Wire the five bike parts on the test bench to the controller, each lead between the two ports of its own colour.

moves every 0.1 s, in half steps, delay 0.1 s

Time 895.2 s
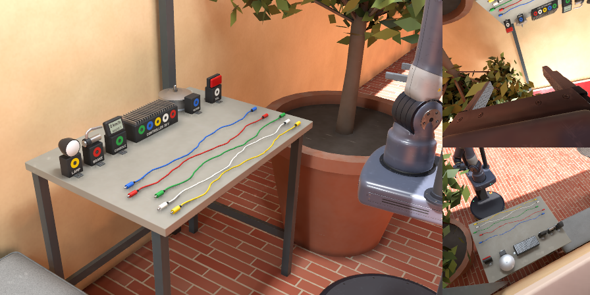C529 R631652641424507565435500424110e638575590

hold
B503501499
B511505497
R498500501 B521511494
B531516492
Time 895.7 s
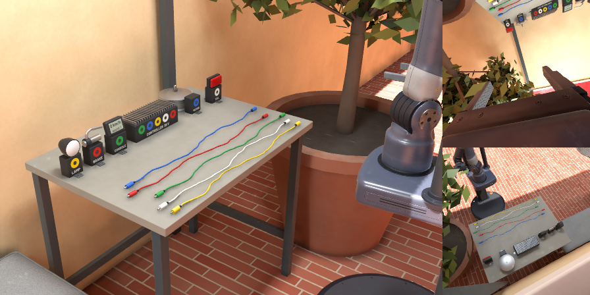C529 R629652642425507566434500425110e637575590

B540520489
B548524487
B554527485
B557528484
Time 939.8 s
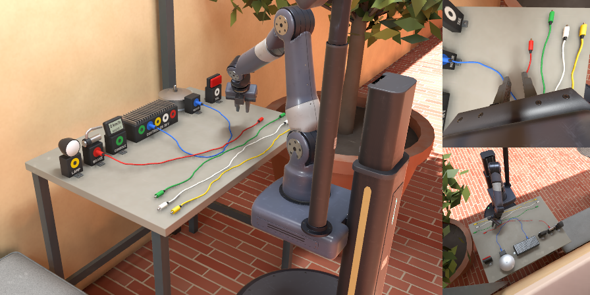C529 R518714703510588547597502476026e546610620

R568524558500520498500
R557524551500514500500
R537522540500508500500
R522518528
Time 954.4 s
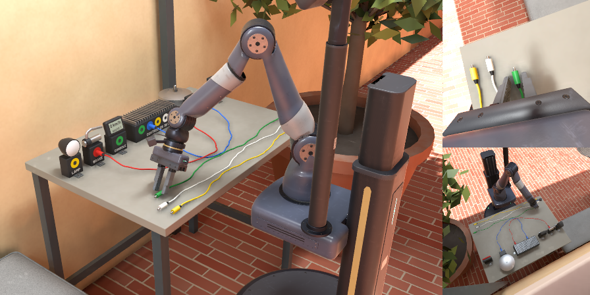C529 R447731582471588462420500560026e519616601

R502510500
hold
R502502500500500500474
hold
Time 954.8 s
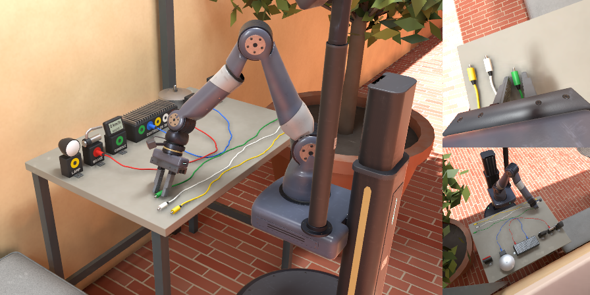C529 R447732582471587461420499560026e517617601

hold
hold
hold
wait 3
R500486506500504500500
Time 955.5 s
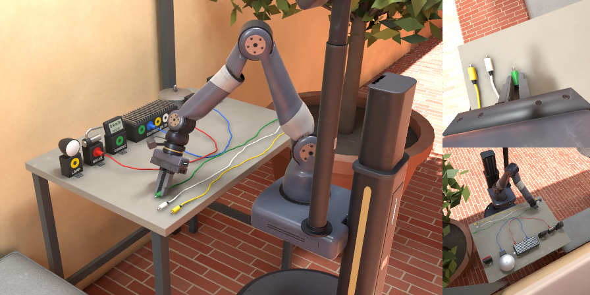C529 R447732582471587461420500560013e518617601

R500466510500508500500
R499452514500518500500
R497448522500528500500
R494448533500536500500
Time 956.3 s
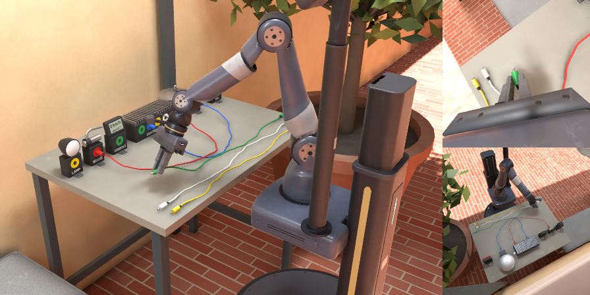C529 R445717592459587473445499583013e531611601

R479476561500540500500
R478482563500540500500
R477486560500540500500
R475490560500540500500
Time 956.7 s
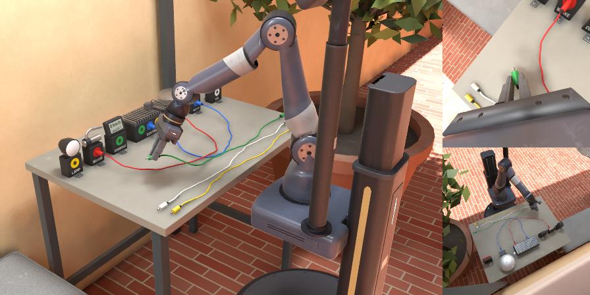C529 R440712605453587486471500596013e533611603

R473490559500538500500
R473494559500538500500
R473496559500540500500
R471496559501540502500
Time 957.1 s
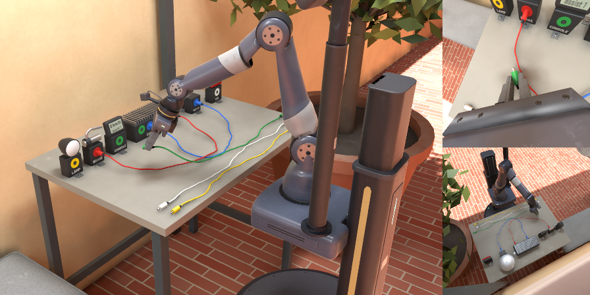C529 R434710618452588500500500600013e530612604

R471498559502538500500
R469500558500540500500
R468502556500540500500
R464504553500540502500
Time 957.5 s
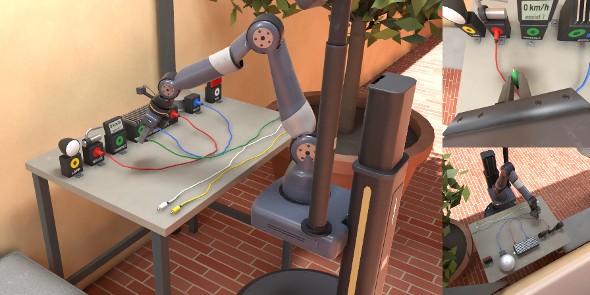C529 R427710630454587514529500596013e524615607

R462504552500538502500
R464504547500532500500
R467504541500524500500
R471504534
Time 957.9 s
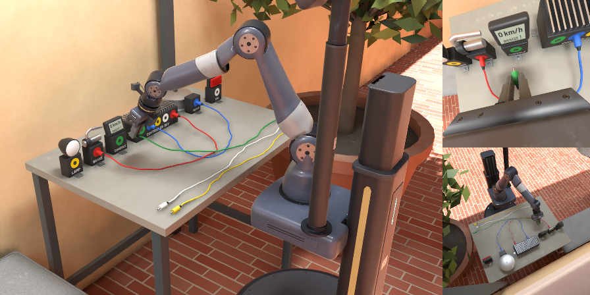C529 R419711641459588526554501584013e515620609

R475504527
R486500513
R495498503
hold
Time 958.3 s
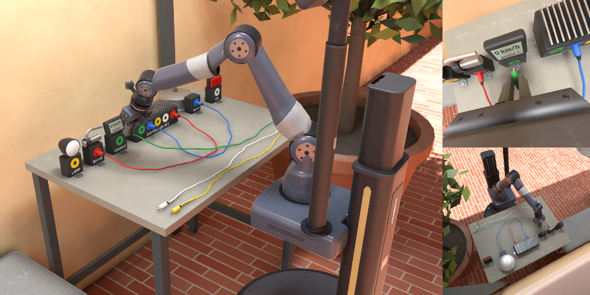C529 R414712647460588528558501581013e509624612

hold
hold
R504498501500502500500
R502508500
R500526502
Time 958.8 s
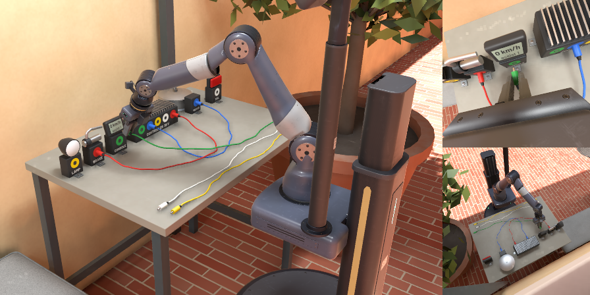C529 R414712647460587528559501581013e509624612

R497540505
R494542507
R492534506
R492522506
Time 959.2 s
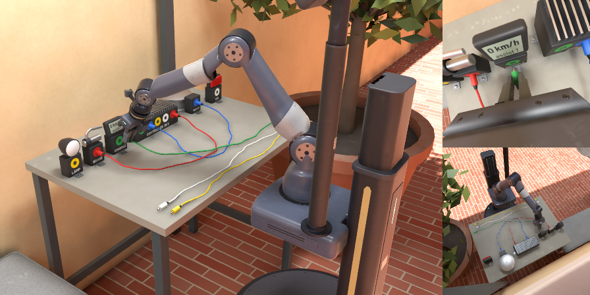C529 R412720648461588528559501581013e506627613

R494510507
R494504507
R492500508
R487496509
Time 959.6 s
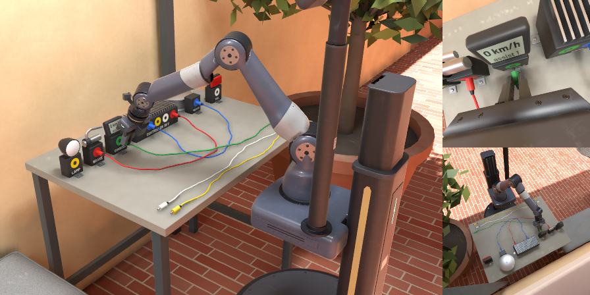C529 R410723649461588528559501581013e503629614

R487496511
R484496513
R484496513
R485496511
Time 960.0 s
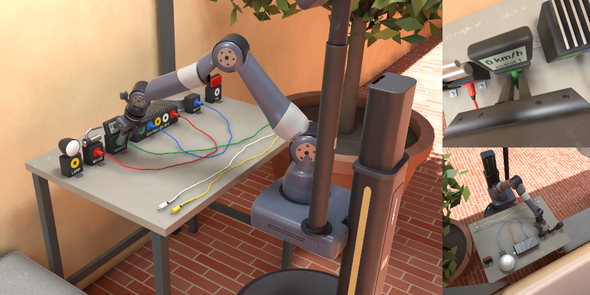C529 R408723651462588528559500581013e501631615

R485496511
hold
hold
R492496506
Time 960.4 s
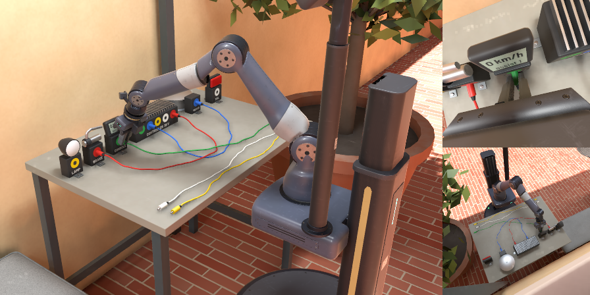C529 R408723651463589527559500581013e500632616

R500496502
R502496499
R504496499
R504496499
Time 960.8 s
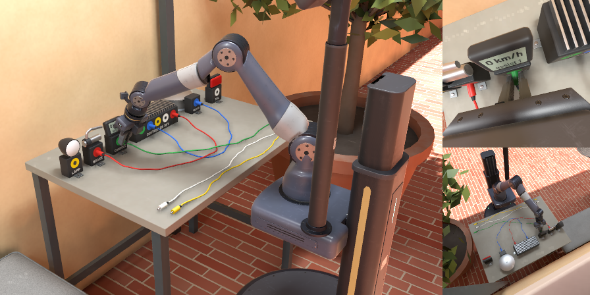C529 R408723651461588528559501581013e501631615

R504496499500500500500
hold
hold
R504496499500500500513
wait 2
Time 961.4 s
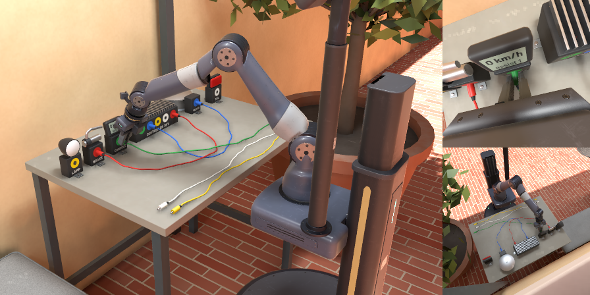C529 R408723651461588528559501581014e501631615

R504500499
hold
hold
hold
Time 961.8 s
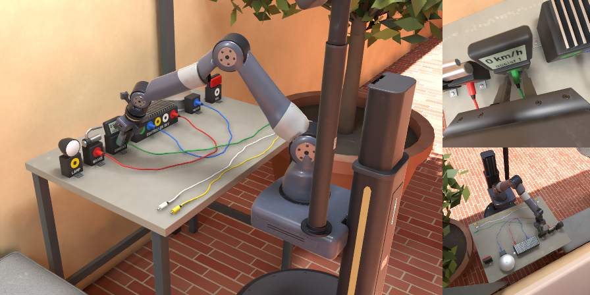C529 R408722651461588528559500581026e501631615

R515482500
R531468501
R553458509500504500500
R573460520500512500500
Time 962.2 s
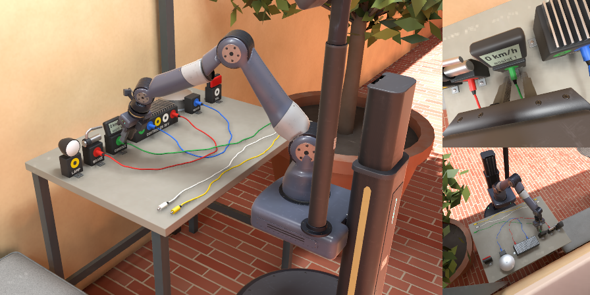C529 R413718651461588528559500581026e504628614

R587464530500522500500
R596470538500528500500
R600476544500532500500
R602482546500534500500
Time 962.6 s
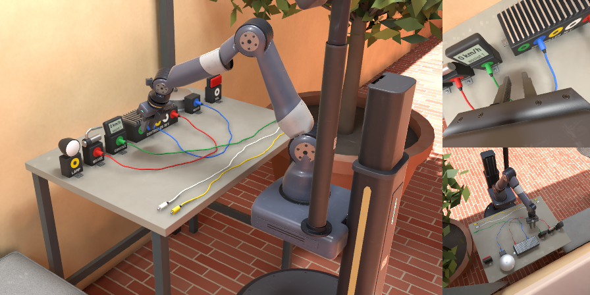C529 R432711658466588534572501569026e517619614

R599486547500534500500
R601486550500534498500
R600490552500532498500
R597492551500532500500
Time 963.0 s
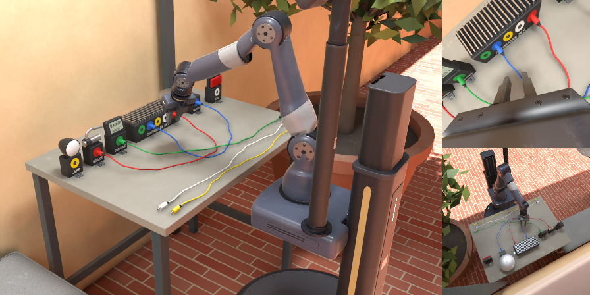C529 R453709668476588541587501550026e530613613

R600494554500534500500
R598494553500534500500
R596496553502532499500
R598498553502534499500
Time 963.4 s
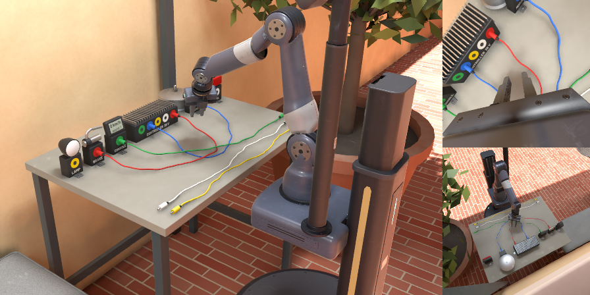C529 R475708679486588546596501526026e539610613

R596500553500532498500
R598502555500534500500
R594502554500532500500
R595504557500532498500
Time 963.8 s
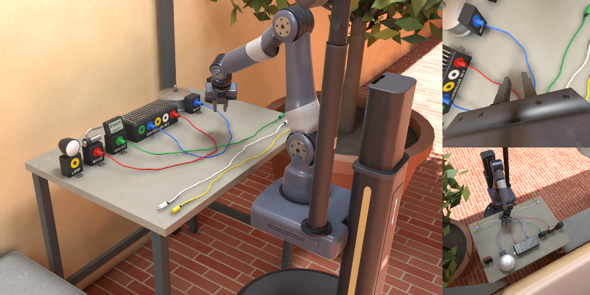C529 R496708690498588548600501502026e545609614

R597506557500532498500
R595508557502532500500
R591508556502532500500
R593510556500534498500
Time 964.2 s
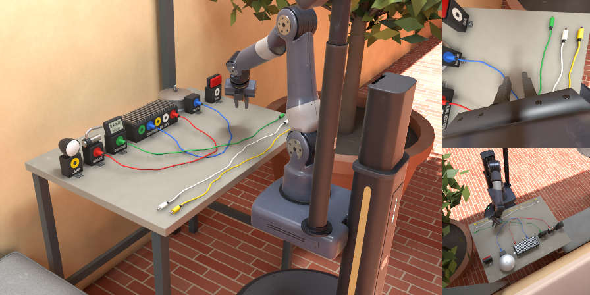C529 R516710702510587548598501478026e548609618

R593512556500534498500
R589514557500532500500
R589518557500530500500
R587520557502530499500
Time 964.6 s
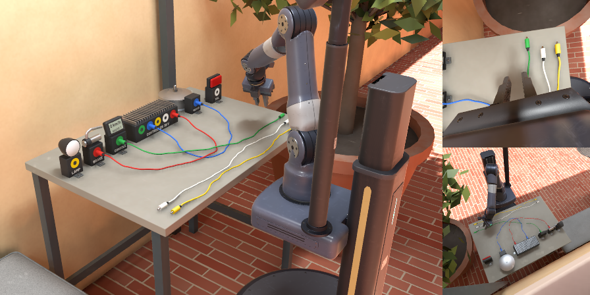C529 R536713714521588543589501455026e549611626

R576522552502524499500
R561524544500518500500
R543522533
R525518523
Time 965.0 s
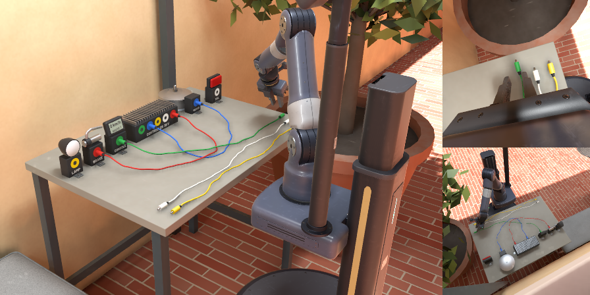C529 R552718725528588539581501441026e551615637

R512510511
hold
hold
hold
hold
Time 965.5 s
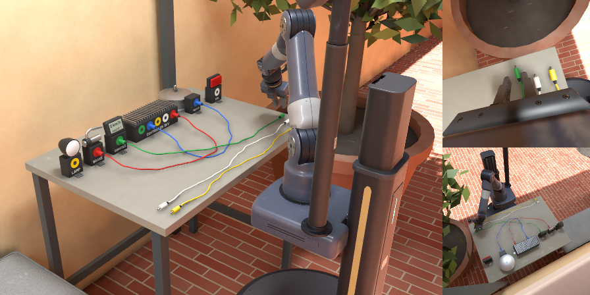C529 R554720727528588539581501441026e552617640

hold
R499500498
hold
R499500498
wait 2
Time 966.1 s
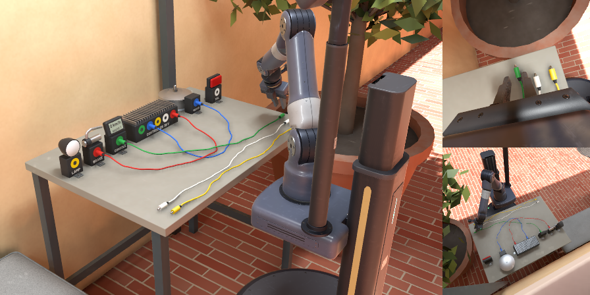C529 R554720726528587540581501441026e552617640

R506526508500496500500
R513552516500494500500
R511556513
R504540507502498500500
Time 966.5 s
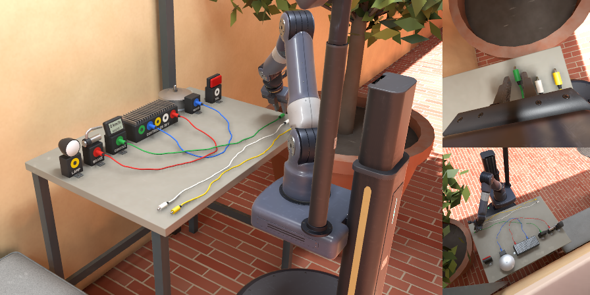C529 R555727729527588540582501443026e552619644

R501528502
R502520500
R500510498
hold
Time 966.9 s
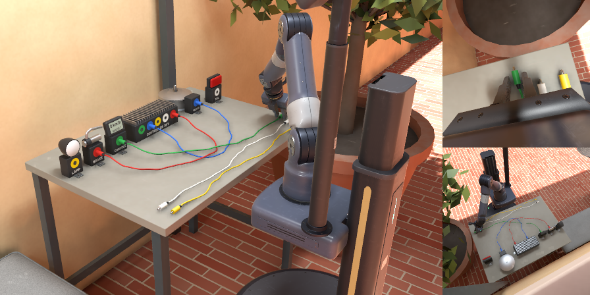C529 R556732730527587541583501444026e551622648

hold
R500504498498500500474
hold
R500504498500500500500
hold
